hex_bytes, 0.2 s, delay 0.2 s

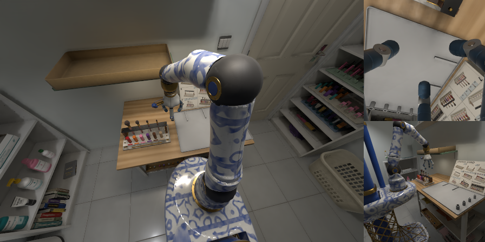R -53 533 452, 0 100 4, -3 -4 100, 68, tips 0 -42 146, 37 21 146, -36 21 146. Base. Head -11 54. Camera 771, 0 80 59, 100 0 0

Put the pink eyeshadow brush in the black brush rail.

65E7A980B8208147F482D800800800800800800800800800800800800800800
